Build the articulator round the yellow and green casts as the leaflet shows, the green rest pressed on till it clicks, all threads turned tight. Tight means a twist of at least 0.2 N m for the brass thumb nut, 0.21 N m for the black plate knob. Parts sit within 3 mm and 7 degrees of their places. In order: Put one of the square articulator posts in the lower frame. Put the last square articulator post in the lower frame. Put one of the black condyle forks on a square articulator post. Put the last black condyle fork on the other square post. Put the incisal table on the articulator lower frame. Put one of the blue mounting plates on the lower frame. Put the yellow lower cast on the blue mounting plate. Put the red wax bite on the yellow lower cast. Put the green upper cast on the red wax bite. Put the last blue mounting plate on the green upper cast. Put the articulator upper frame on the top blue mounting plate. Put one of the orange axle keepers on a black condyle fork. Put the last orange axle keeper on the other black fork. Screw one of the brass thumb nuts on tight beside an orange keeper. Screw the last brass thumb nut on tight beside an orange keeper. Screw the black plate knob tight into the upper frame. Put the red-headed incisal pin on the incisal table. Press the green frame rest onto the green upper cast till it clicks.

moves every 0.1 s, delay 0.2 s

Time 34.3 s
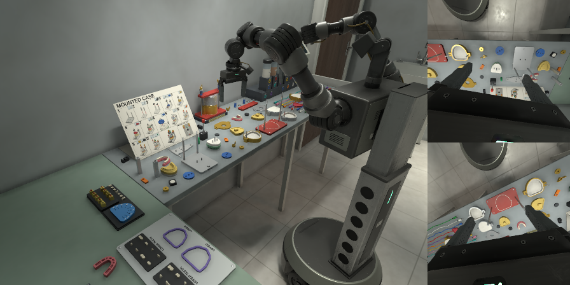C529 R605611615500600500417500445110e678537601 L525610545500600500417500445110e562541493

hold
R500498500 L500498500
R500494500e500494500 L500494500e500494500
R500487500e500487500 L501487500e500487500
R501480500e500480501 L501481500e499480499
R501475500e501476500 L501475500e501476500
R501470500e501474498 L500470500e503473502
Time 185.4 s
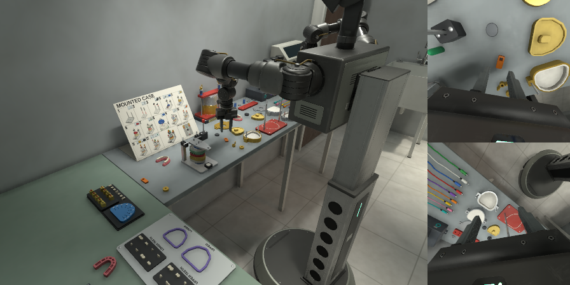C529 R636629649500600500512500401081e694541649 L521677588500600499598500520038e501573542

L499512501
L500505500
hold
hold
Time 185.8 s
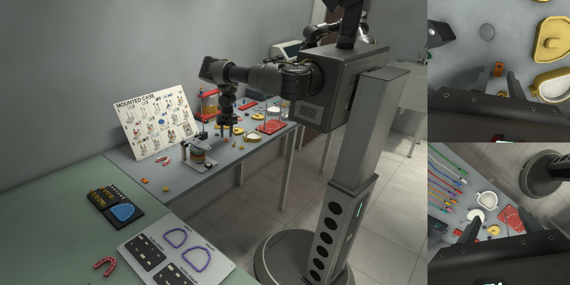C529 R636629649500600500512500401081e694541649 L521683589500600500598500520038e502578543

hold
L500506499500501500500
L500512499
L500515499
L499512500
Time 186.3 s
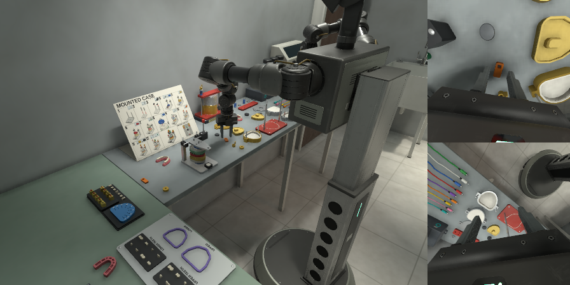C529 R636629649500600500512500401081e694541649 L521684589500600500598500520038e502579543

L499508499
hold
hold
L500500500500500500462
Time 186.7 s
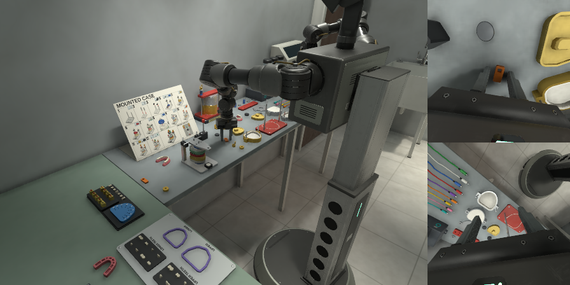C529 R636629649500600500512500401081e694541649 L521688588500600500598500520038e503582543

hold
hold
hold
hold
hold
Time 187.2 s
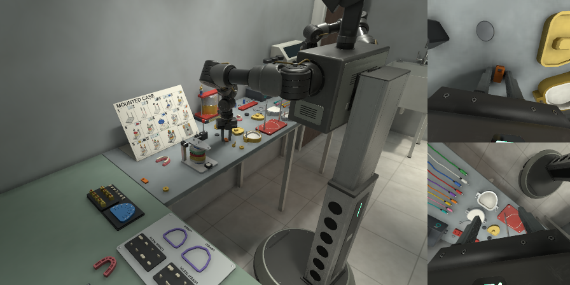C529 R636629649500600500512500401081e694541649 L521688588500600500598500520018e503582543

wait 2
L500492500
L500483500
L500469500
L499459497
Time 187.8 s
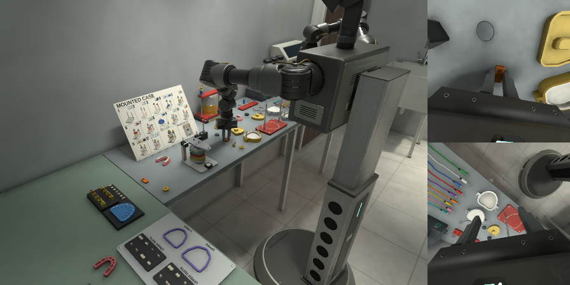C529 R636629649500600500512500401081e694541649 L521687589500600500598500520017e502580543

L494452493500498500500e488463488
L487451485500495500500e484461480
L474458471500488500500
L464465459500483499500
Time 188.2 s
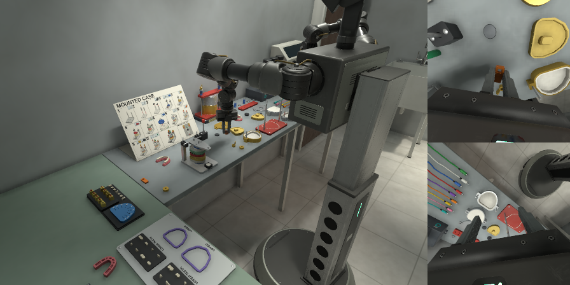C529 R636629649500600500512500401081e694542649 L520671587500600500598500521017e498567538

L456471451499479499500
L454473449499479499500
L453474449499479500500e476482440
L454475450500480500500e481483440
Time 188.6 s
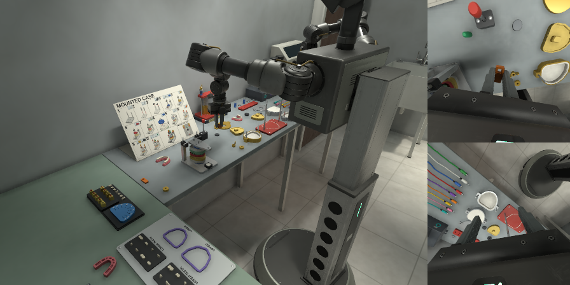C529 R636629649500600500512500401081e694542649 L506658572500600500591500542017e487559518

L459479454500481501500
L464485460500484500500
L475493472499489500500
L484499483499493500500
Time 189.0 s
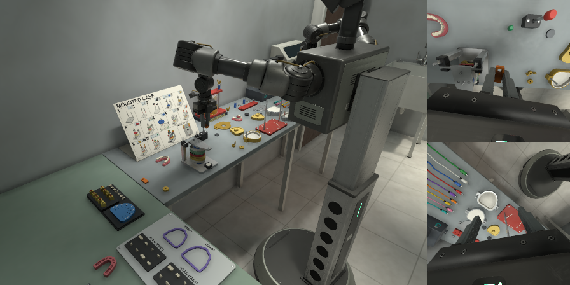C529 R636629649500600500512500401081e694542649 L490649554500600501577500564017e480554497

L494504494
L498506499
L500505501500499500500
L500503500
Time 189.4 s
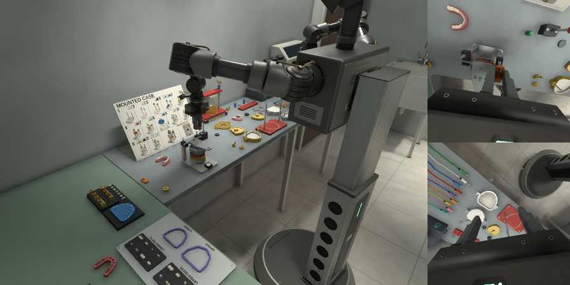C529 R636629649500600500512500401081e694542649 L484649547500600500571500570017e479555492

hold
hold
hold
hold
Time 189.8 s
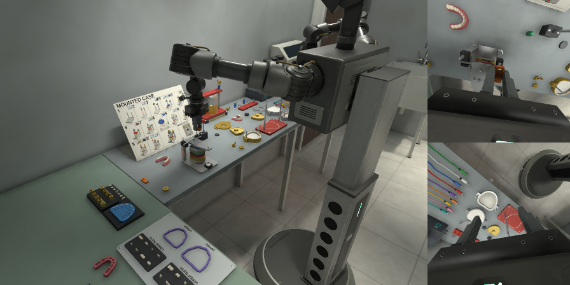C529 R636629649500600500512500401081e694542649 L484650547500600500571500571017e479555492

hold
hold
L501503500
L501506500500499500500
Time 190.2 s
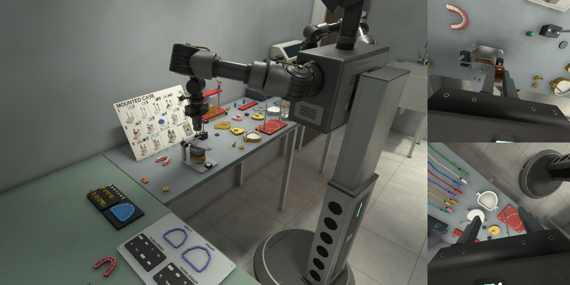C529 R636629649500600500512500401081e694542649 L484650548500600500571500571017e479555492

L501509500
L500510500
L500514500
L500516500
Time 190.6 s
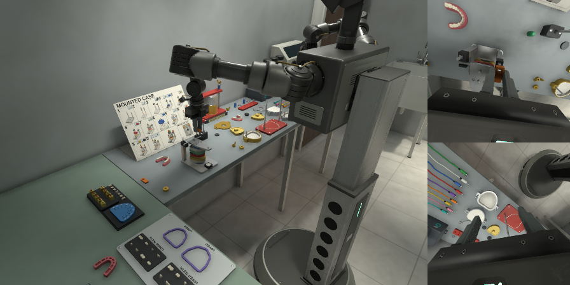C529 R636629649500600500512500401081e694542649 L485653548500600500570500571017e479557493

L500515500
L500512500
hold
L500503500
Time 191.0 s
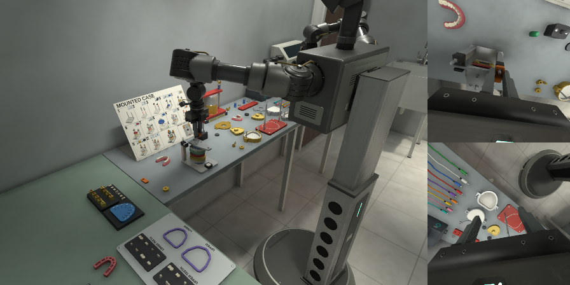C529 R636629649500600500512500401081e694542649 L484659548500600500570500571017e479561494

L500501500
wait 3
L500500500500500500511
hold
hold
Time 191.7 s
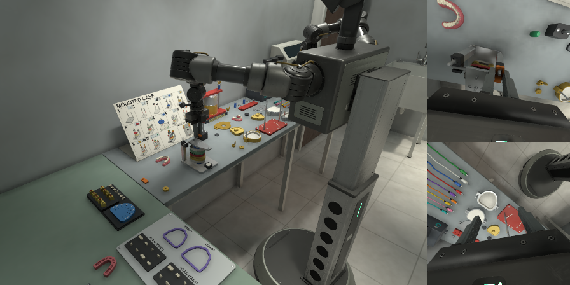C529 R636629649500600500512500401081e694542649 L484659548500600500570500572017e479561494

hold
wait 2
L500493499
L499484498500499500500
L493473494500496500500
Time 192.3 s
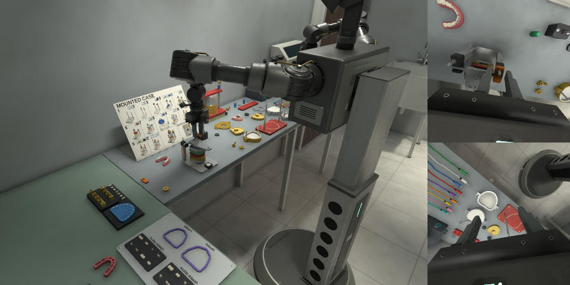C529 R636629649500600500512500401081e694542649 L484659548500600500570500571028e479561494

L485467486500491500530e500481479
L470472472500480500500e499485467
L458483461500469500500e498495458
L450496453500461500500e498505455
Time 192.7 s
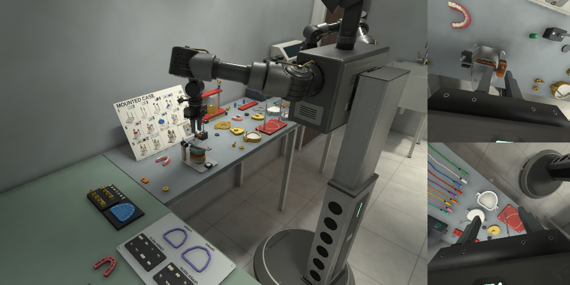C529 R636629649500600500512500401081e694542649 L479648543500600500561500579035e479555486

L446503451500459500500e499510459
L447511452500459500500e500512466
L448517453500459500500e500515474
L450525454499460500500e500517481
